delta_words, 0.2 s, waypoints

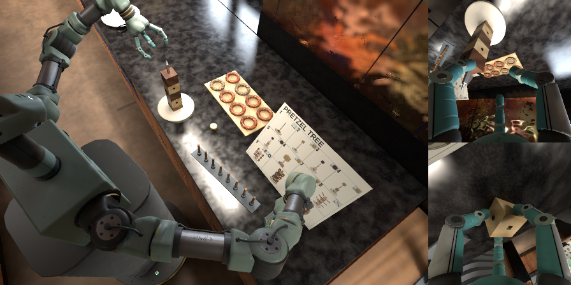R 253 945 174, -14 93 -35, -33 -38 -86, 52, tips 0 -28 147, 34 15 149, -33 16 149. L -251 681 863, 46 88 -8, -45 31 83, 75, tips 0 28 146, 48 -27 146, -47 -27 147. Base. Camera 1888, 1 87 50, 100 -1 0

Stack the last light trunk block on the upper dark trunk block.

R left 4 up 23 away 5 cw 2 tipright 1 close 15t500500500i487497498m513498498 L right 0t500500500i500500501m500500500 B500500500
